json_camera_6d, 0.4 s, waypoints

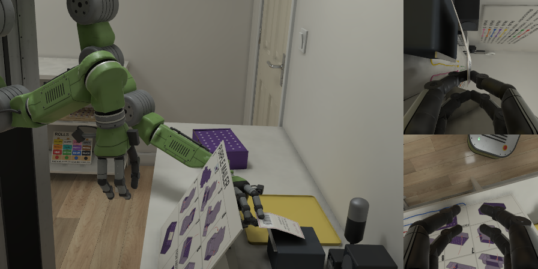R -171 115 1032, 9 92 39, 20 -40 90, 30, tips 19 -23 146, 18 23 146, -18 22 147, -18 -22 147. L 123 198 1138, 34 39 -86, 7 -92 -39, 0, tips 18 3 145, 18 -6 146, -18 -5 145, -18 4 145. Base. Camera 689, 5 -94 -34
{"right": {"position": [-0.171, 0.115, 1.032], "rotation": [-0.977, 0.001, 0.214, 0.196, -0.399, 0.896], "gripper": 0.030, "thumb": [0.019, -0.023, 0.146], "index": [0.018, 0.023, 0.146], "middle": [-0.018, 0.022, 0.147], "ring": [-0.018, -0.022, 0.147]}, "left": {"position": [0.123, 0.198, 1.138], "rotation": [0.939, -0.070, 0.337, 0.073, -0.916, -0.394], "gripper": 0.000, "thumb": [0.018, 0.003, 0.145], "index": [0.018, -0.006, 0.146], "middle": [-0.018, -0.005, 0.145], "ring": [-0.018, 0.004, 0.145]}, "base": [0.000, 0.000, 0.000]}

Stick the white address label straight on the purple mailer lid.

{"right": {"position": [-0.170, 0.115, 1.031], "rotation": [-0.977, 0.001, 0.214, 0.196, -0.399, 0.896], "gripper": 0.030, "thumb": [0.019, -0.023, 0.146], "index": [0.018, 0.023, 0.147], "middle": [-0.018, 0.023, 0.147], "ring": [-0.018, -0.023, 0.147]}, "left": {"position": [0.120, 0.185, 1.156], "rotation": [0.939, -0.068, 0.338, 0.071, -0.921, -0.383], "gripper": 0.000, "thumb": [0.018, -0.027, 0.123], "index": [0.018, 0.036, 0.110], "middle": [-0.018, 0.036, 0.111], "ring": [-0.018, -0.037, 0.109]}, "base": [0.000, 0.000, 0.000]}
